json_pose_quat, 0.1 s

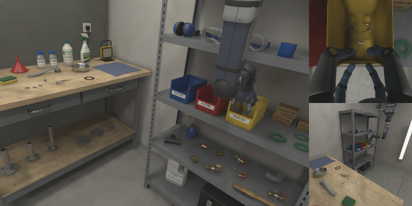R 416 -92 108, 49 -13 -86, -77 -52 -36, 48, tips 0 -32 147, 32 0 147, -1 32 147, -32 0 146. Base. Camera -677 -60 537, 83 37 -42, 44 -89 9
{"arm": {"position": [0.416, -0.092, 0.108], "rotation": [0.068, -0.836, 0.484, -0.251], "gripper": 0.048, "thumb": [0.000, -0.032, 0.147], "index": [0.032, 0.000, 0.147], "middle": [-0.001, 0.032, 0.147], "ring": [-0.032, 0.000, 0.146]}, "base": [0.000, 0.000, 0.000]}

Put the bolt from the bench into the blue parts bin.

{"arm": {"position": [0.379, -0.081, 0.114], "rotation": [0.069, -0.836, 0.483, -0.251]}}
